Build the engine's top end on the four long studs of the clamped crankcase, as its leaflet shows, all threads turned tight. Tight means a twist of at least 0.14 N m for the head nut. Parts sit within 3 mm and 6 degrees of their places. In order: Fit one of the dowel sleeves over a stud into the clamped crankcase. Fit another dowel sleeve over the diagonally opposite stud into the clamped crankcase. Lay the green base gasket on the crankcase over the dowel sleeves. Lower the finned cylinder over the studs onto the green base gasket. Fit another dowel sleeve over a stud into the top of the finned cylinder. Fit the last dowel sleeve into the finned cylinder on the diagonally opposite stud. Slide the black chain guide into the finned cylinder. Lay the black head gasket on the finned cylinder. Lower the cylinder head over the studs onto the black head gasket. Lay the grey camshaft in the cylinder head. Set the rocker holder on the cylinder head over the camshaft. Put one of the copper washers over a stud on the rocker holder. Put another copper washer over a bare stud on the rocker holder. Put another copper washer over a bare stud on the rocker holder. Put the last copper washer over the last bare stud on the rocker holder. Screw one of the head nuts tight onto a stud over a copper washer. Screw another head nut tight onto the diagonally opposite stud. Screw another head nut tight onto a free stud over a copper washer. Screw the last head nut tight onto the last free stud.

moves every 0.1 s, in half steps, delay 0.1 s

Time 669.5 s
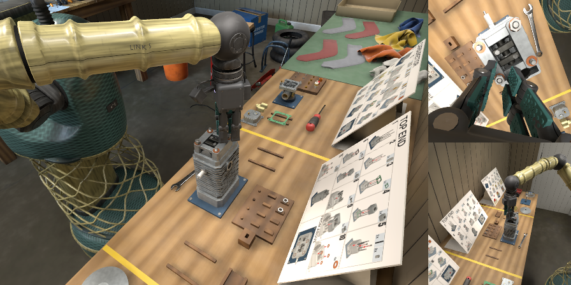C541 R502605381500600500474500597021e393537332

R500500502500394500500
R500500500500394500500e508534481
R500500500500394500500
R502500500500394500500e510534483
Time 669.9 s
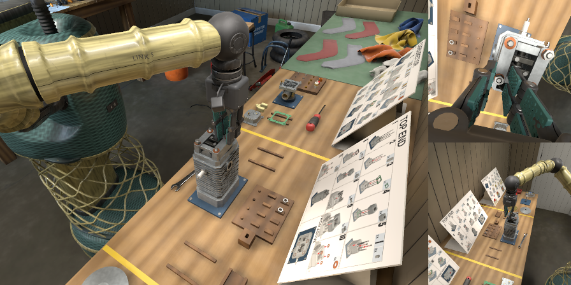C541 R502605381500600500412500548021e394545327

R500500502500394502500
R500500502500396502500e509530487
R500500502500398500500
R500500500500400500500e507530489
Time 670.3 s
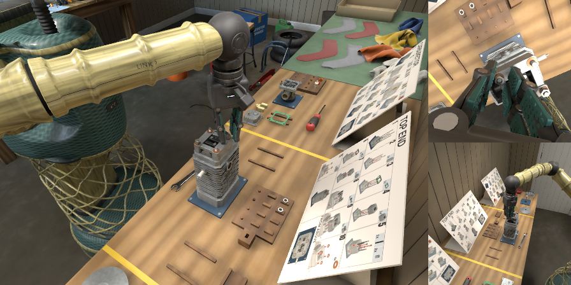C541 R502605381499600500405499469021e396552324

R500500500500400500500
R500500502500398500500e507526491
R500500502500400500500
R500500502500414500500e507522493
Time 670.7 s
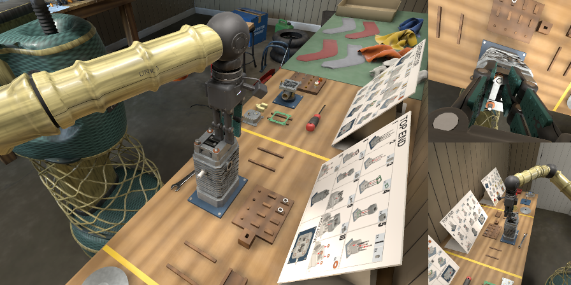C541 R502605381500600500453500412021e398558322

R500500502500452500500
R500500500500486500479
hold
R500500502500514500500
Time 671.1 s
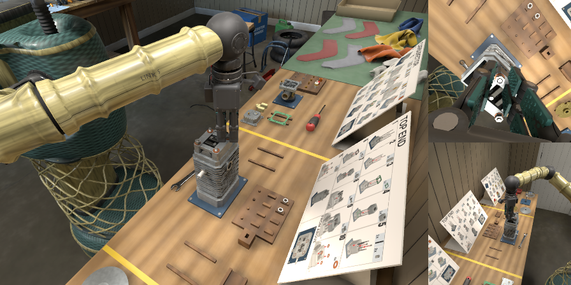C541 R502605381500600500492500400019e399561321

R500500502500552500500
R500500502500586500500e495480508
R500500502500598500500
R500500502500602500500e495476510
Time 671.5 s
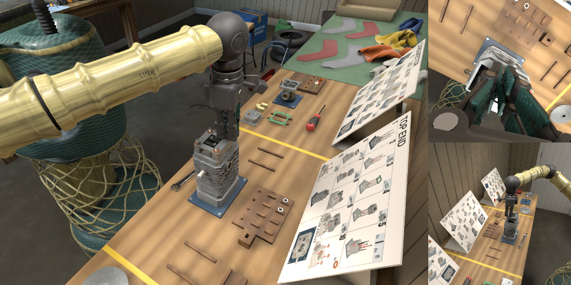C541 R502605381500600500458500409006e398558322

R500500502500602500500
R500500502500602500500e493474509
R500500502500602500500
R500500502500604500500e493472513
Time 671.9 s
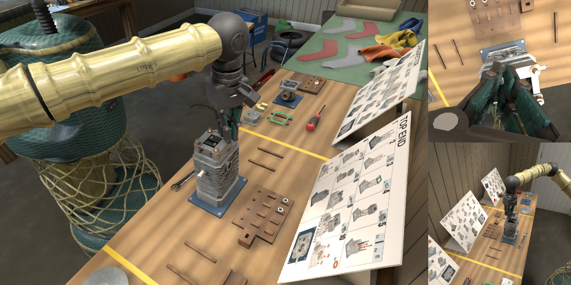C541 R502605381500600500406500465006e396552324

R500500502500606500500
R500500502500606500500e492470515
R500500502500606500500
R500500502500606500500e494470517
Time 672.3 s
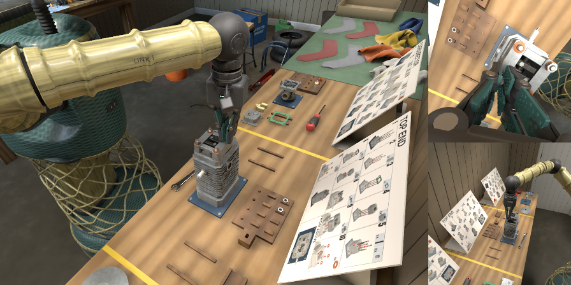C541 R502605381500600500410500544006e395545327

R500500502500606500500
R500500502500606500500e494466521
R500500502500606500500
R500500502500606500500e493464525
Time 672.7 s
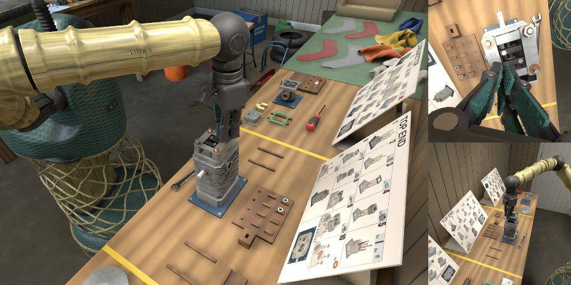C541 R502605381500600500470500595006e393538331

R500500502500604500500
R500500502500606500500e495460530
R500500502500610500500
R500500502500610500500e494456540
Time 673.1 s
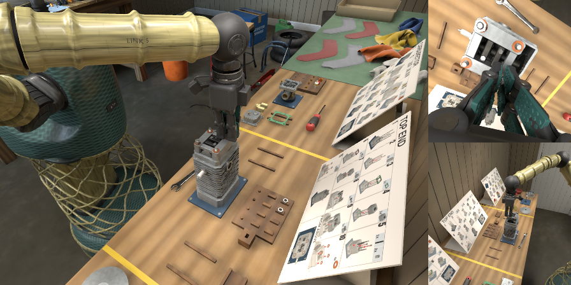C541 R502605381500600500549500587006e391529337

R500500502500612500500e496458542
R500500502500612502500
R500500502500614502500e498450554
R500500502500612500500
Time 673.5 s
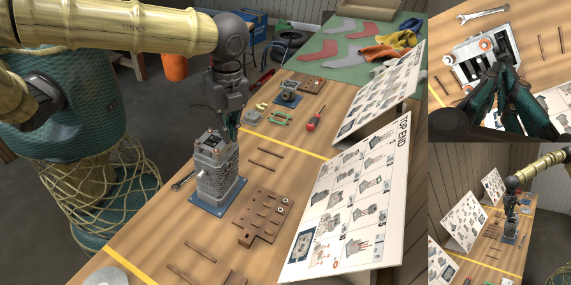C541 R502605381500600501598500521006e390519347

R500500502500606500500e500454560
R500500502498582502500
R500500502498540502500
hold
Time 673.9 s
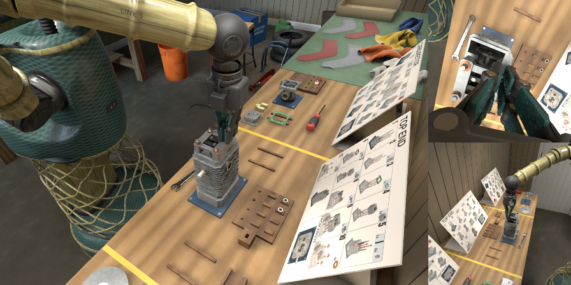C541 R502605381500600501585500447006e389509359

R500500502500500500500
hold
R500500502500498500515
hold
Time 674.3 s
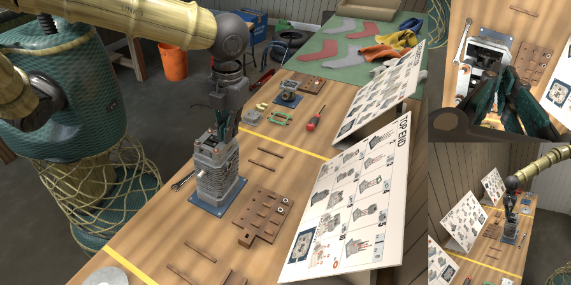C541 R502605381500600500582500443006e390509361

R500500502500478500500e500512480
R500500500500440500500
R500500498500408500500e500544442
R500500500500392500500
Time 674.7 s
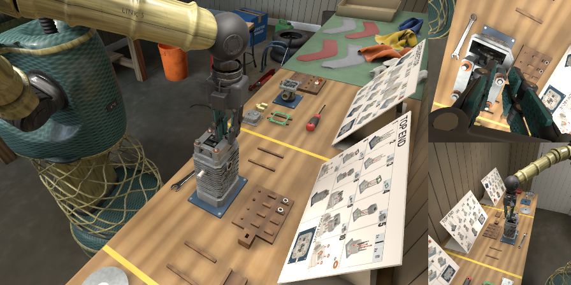C541 R502605381500600500593500462021e390511357

R500500500500386500500e504552440
R500498502500386500500
R500500500500390500500e507550452
R500500502500390500500
